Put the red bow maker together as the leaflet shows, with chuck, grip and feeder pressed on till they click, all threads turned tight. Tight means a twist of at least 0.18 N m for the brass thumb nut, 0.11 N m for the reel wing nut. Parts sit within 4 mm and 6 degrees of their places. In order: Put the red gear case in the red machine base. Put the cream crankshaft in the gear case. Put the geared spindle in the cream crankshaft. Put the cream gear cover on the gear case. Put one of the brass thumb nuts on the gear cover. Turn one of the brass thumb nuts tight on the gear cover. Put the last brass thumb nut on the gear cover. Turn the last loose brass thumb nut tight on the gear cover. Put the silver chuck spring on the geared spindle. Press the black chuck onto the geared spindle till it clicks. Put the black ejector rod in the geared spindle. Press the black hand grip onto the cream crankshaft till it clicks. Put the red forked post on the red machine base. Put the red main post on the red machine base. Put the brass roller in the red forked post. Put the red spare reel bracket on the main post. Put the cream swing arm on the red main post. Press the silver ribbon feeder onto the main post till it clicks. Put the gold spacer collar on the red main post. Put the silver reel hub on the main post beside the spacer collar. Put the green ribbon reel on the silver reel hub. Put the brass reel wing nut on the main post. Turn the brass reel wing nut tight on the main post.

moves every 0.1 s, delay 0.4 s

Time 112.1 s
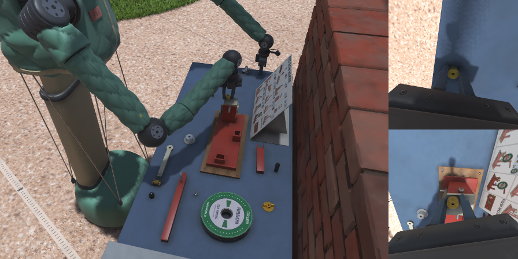C544 R540743553500600500600500508031e455713463 L603781663500600500478500402023e503651695

R478504449500505500500e482490453 L477463461501484501500
R479510449500505500500e476497459 L475470457500485501500
R479515451501504500500e471502466 L475475455500486501500
R481515451500503500500e470502467 L475477456500487500500
R480516451500504500500e469500468 L475477454500488500500e509491490
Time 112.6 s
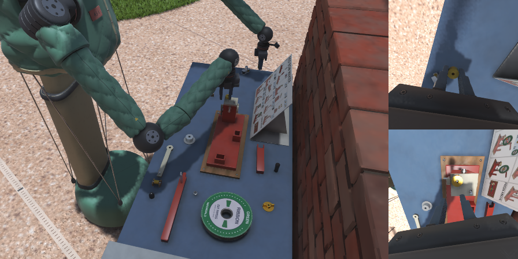C544 R535737541500600499600500501031e452710452 L598765655501600500496500400023e501641702

R480517452500504500500e469499469 L473479453500488501500e510493488
R479518450500503500500e467497470 L474479451500488500500e512495485
R480518449500503500500e467496471 L473481450500488500500e512497483
R480518449500504500500e468494472 L474481450500488500500e513497481
R480518450500504500500e469493474 L474482451499488501500e514498479
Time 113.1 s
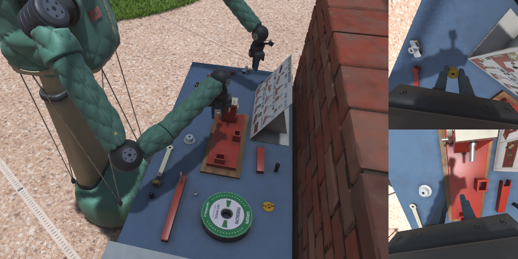C544 R525745515500600500600500493031e436710431 L585752631501600500521500402023e501632703

R482517451500503500500e470492476 L475484451499489500500e515499477
R481517450500503500500e470490476 L475484450500489500500e516500474
R481516450500503500500 L474485450500489500500e517502472
R482514449500503500500e469493482 L475486449500489500500e518502469
R482513448500503500500e469494485 L476487448500489500500e519502466
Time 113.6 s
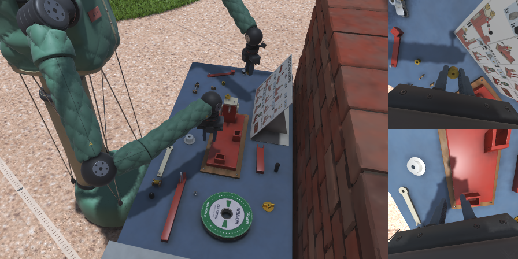C544 R515755489500600500599500487031e416707413 L572743606500600500542500409023e506628698

R483511448500503500500 L477488448500490500500e519503463
R484508447500503500500 L478489448500491500500e518505462
R485506450500502500500 L478491448500492500500e518506459
R487504455499502500500 L480492448499492500500e517505458
R490505465 L482492448499492500500e516507456
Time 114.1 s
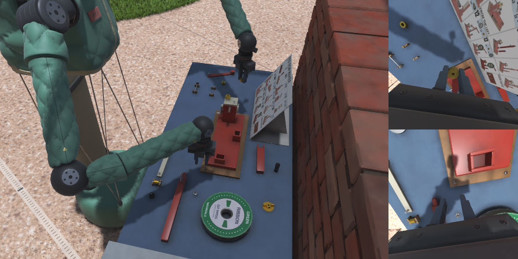C544 R505764459500600500598500481031e393700399 L558736576501600501560500420023e515626682

R494508481 L484494452499492500500e514508457
R497509495500501500500 L488501464500494500500e511510462
L494508481500497500500e506511476
R500499501 L498510496e503509486
Le501507494
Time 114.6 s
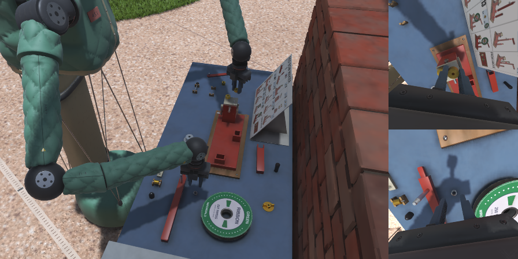C544 R499767439500600500598500478031e384692391 L549732551501600501570500429023e521627666

hold
L499498501
hold
hold
hold
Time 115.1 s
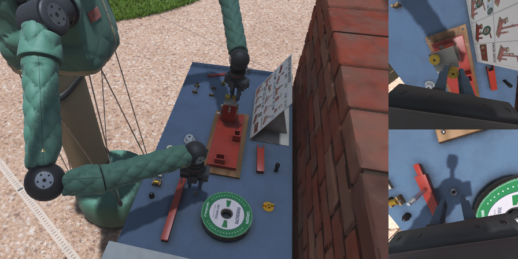C544 R499770438500600500597500478031e383693391 L547736543500600501573500432023e524630657

R500498503 L500499503
hold
hold
hold
hold
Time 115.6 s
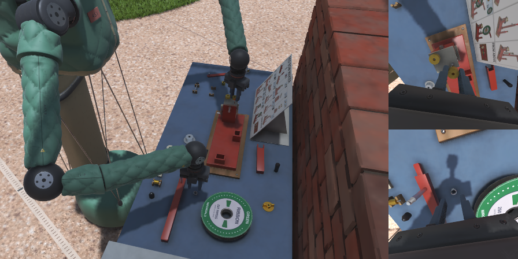C544 R499770438500600500597500477031e383693391 L547736543500600501573500432023e524630657

L499504502
L499509503499500501500
L499510503
L500507502
L500506501
L499506501
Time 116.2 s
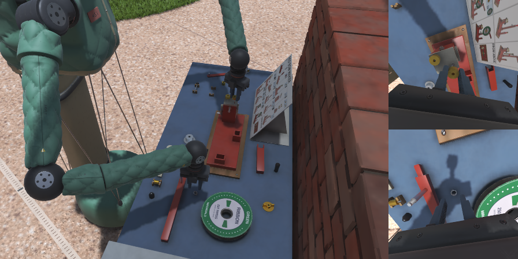C544 R499770438500600500597500478031e383693392 L547737544500600501573500432023e524631657

hold
hold
hold
L499501500499521500507e502499493
L499500500499543500500
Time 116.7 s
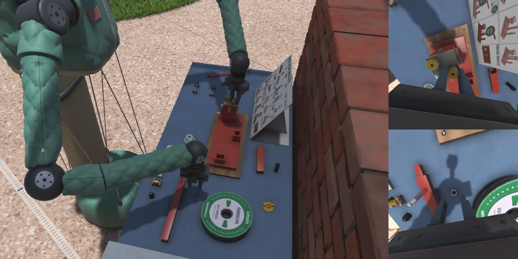C544 R499770439500600500597500478031e383693392 L548742544500600500573500432023e524634657

L499500500500554500500e503497490
L498500501500555500500e503496490
L498500501499554500500
L498500501499554500500e502498493
L498500501500555500500
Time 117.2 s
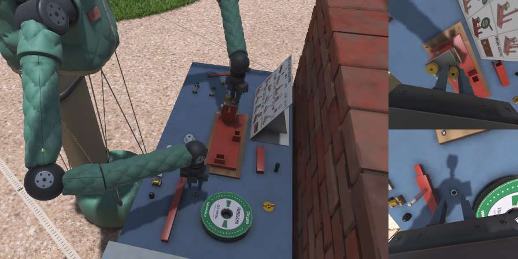C544 R499770439500600500597500478031e383693392 L548742544500600500550500414023e524633657

L498500502500554500500e503497489
L498500502500553500500
L499500502500554500500e502499492
L499500502500554500500e502499492
L499500503500554499500e502498492
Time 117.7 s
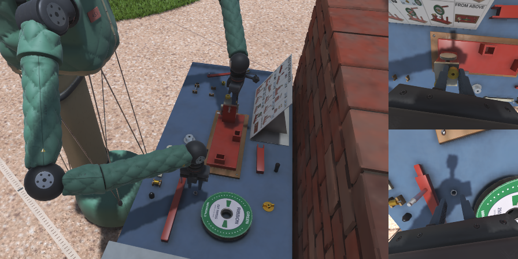C544 R499770438500600500597500478031e383693392 L548742544500600500455500411023e525629655

L499500503500555500500
L499500503500554500500e502498492
L500500503500554500500
L500500503500554500500e502498492
L500500503500555499500
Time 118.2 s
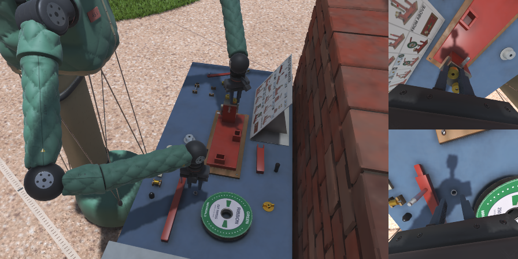C544 R499770438500600500597500478031e383693392 L547742543500600500401500488023e525626653

L501500503500555499500e502500491
L501500502500555499500e502499491
L501500502500555499500
L501500502499554500500e501500494
Re504503503 L501500502499553500500
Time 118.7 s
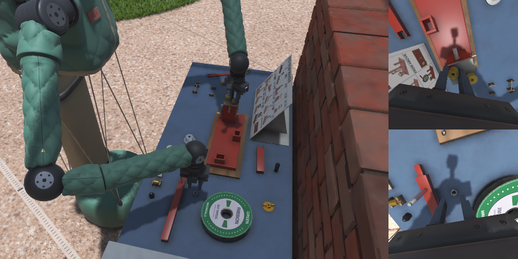C544 R499770438500600500597500478031e383693392 L547742544499600500443500582023e526623652

L501500502499553499500e502500491
L501500501499554499500
L501500501500555499500e502499491
L501500501499551499500
L501500501499533499500
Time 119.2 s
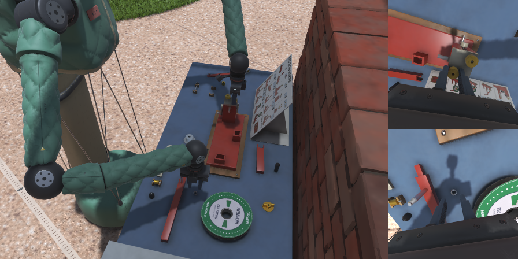C544 R499770439500600500597500478031e383693392 L547742544499600500537501593023e526621650

hold
hold
hold
L500500500500477500510e501505494
L500500500500454500509
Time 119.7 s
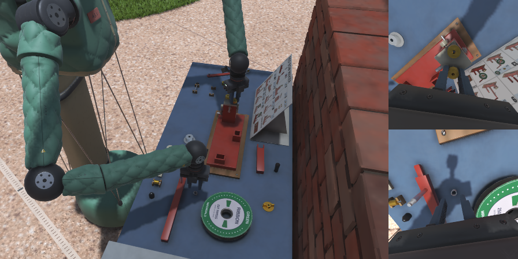C544 R499770439500600500597500478031e383693392 L547742544499600500591501542023e526619650

L501500500500445499500e501507495
L500500501500444499500
L499498501500443500500e500507499
L499497502500443500500
L498498501500444500500e500509498
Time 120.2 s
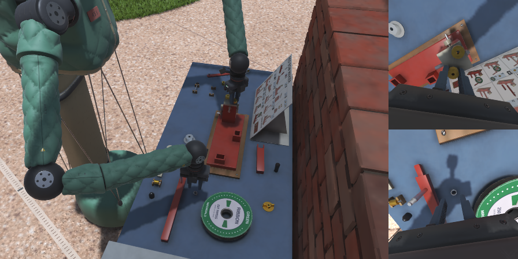C544 R499769438500600500597500478031e383692392 L547742544499600500575501567031e526620650

L498500502500443500500
L499499501500444500500e501507495
L500499501500444500500
L500498500500443500500
L499498501500444500500e500509497
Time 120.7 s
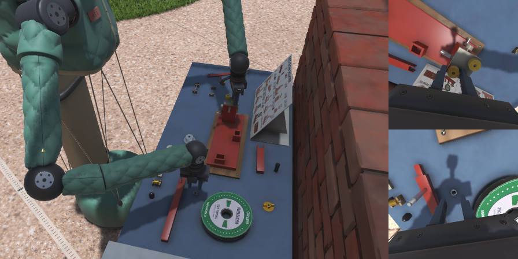C544 R499770439500600500597500478031e383693392 L547742544500600500472500596032e526623652

L498498501500444500500
L498499501500444500500e500509497
L498501502500444501500
L500498501500443500500e500508498
L500498502500443500500
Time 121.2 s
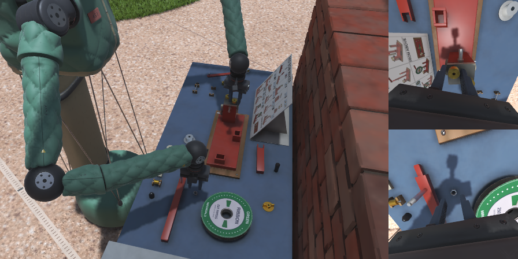C544 R499769438500600500597500478031e383692392 L548742544500600500403500525032e526625653

L500498501500445500500e500509497
L499499501500444500500
L499499501500444500500e500511496
L498500502500443501500e500511496
L499498501500442500500
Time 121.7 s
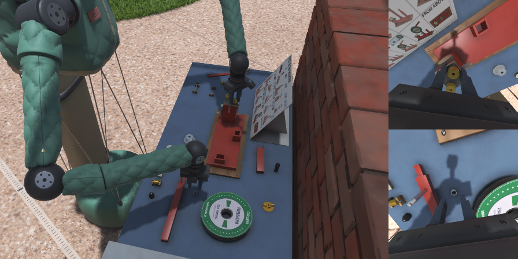C544 R499770438500600500597500478031e383693392 L548742544500600500428500430032e525628655

L499498501500444500500e499511499
L499499501500445500500
L499499501500443500500e499512498
L499499501500443500500e499511498
L500498501500443500500
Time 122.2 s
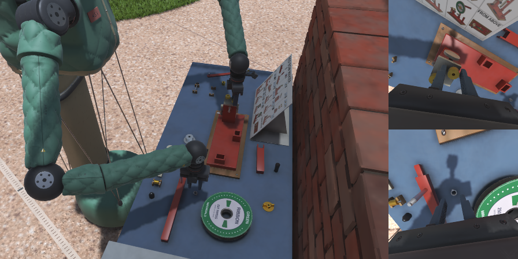C544 R499770439500600500597500478031e383693392 L548742544500600500514500401032e524631656

L499499501500448500500e499511498
L499499501500467500500
L499498502500488499500
L499499502
L499499501500500500500
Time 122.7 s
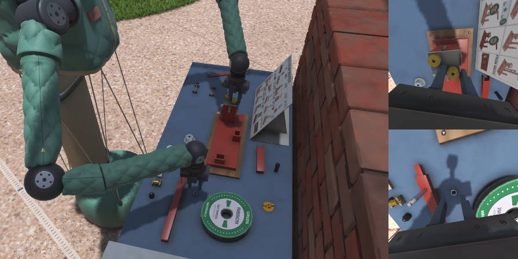C544 R499770438500600500597500478031e383693392 L548742544499600500592501460032e523636658

hold
hold
L499499502500523500487e502500493
L499499502500546500500e503495492
L500498501499556500500
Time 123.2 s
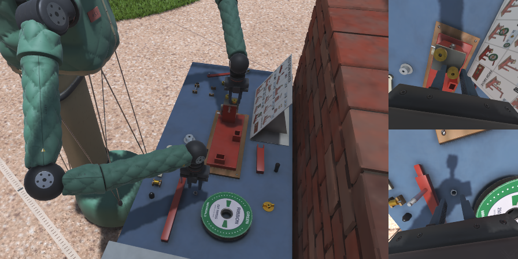C544 R499770439500600500597500478031e383693392 L547742544500600500599500489032e523637658

L500498501499556500500e503495491
L499498501499557499500
L499498501500557499500e503494491
L499498501500557500500
L499498501500556500500e503494491
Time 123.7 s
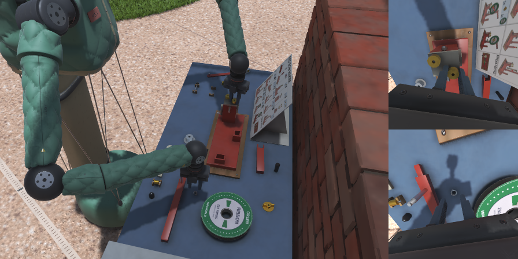C544 R499770438500600500597500478031e383693392 L547743544499600500574500433024e524634657

L499498501500556500500
L499498502500557500500e503495490
L499498502500556500500
L499498502500556500500e502499492
L499498502500557500500e502498492
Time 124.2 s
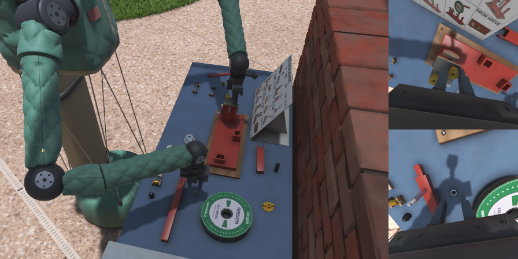C544 R499770439500600500597500478031e383693392 L548743544500600500491500400024e525630655

L499498502500555500500
L500498502499557500500e502498492
L500498502499556500500
L500498502500557499500e502498492
L500498502500556499500e502498492
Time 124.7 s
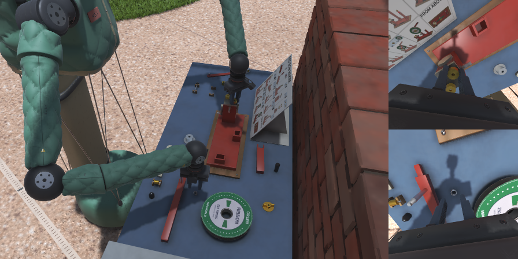C544 R499770438500600500597500478031e383693392 L547743544499600500410500457024e525627653

L500498501500555500500e502497492
L500498501500557500500
L500498501500557499500e502499491
L500498502500556499500
L500498502500556500500e502499491
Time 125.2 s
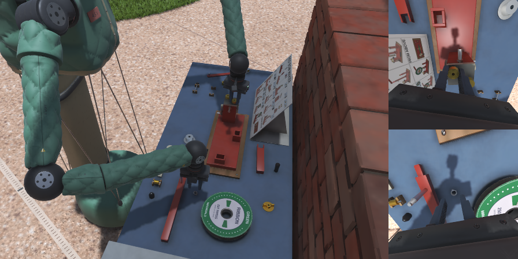C544 R499770439500600500597500478031e383693392 L547743544499600500422500563023e526623652

L500498502499557500500e502499491
L500498501499557500500
L500498502499556499500e501501494
Re505504503 L500498502499556499500
L500498502500552500500e502499491
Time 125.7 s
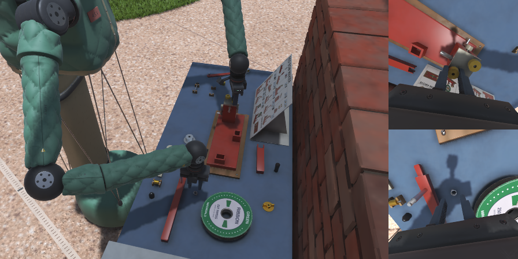C544 R499770439500600500597500478031e383693392 L547743544499600500514500599023e526621650

L500498502500533500500
L500498501500513500500
hold
L500498502
L500498502500496500510
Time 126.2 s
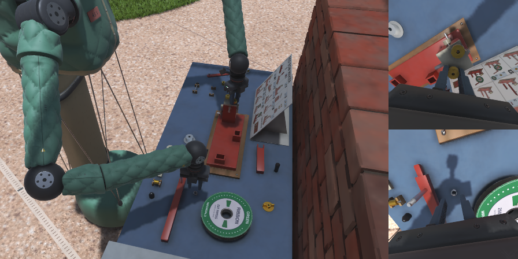C544 R499770439500600500597500478031e383693392 L547743544500600500587500550023e527620649

L500498502500477500509
L500498502500456500500e500508498
L499498501500445500500
L499499501500443500500e501506495
L498501502500445500500
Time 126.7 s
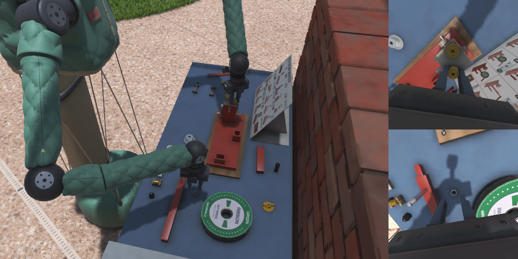C544 R499770439500600500597500478031e383693392 L547743544499600500591501541023e527619649

L499497500500445500500
L499498501500443500500e500509498
L499499501500444500500
L499499501500444500500e501506495
L499499502500444500500
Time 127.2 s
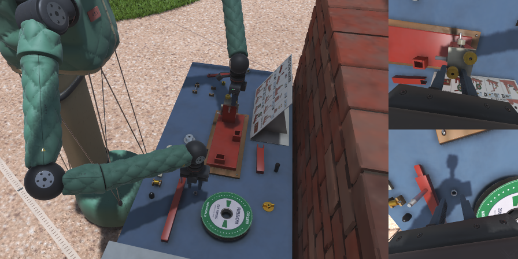C544 R499770439500600500597500478031e383693392 L548743544500600500512501599032e526622651

L499498501500445500500e500510498
L499498501500444501500e500509498
L499499501500443501500
L499499501500443500500e500511497
L499499501501443500500e500509497
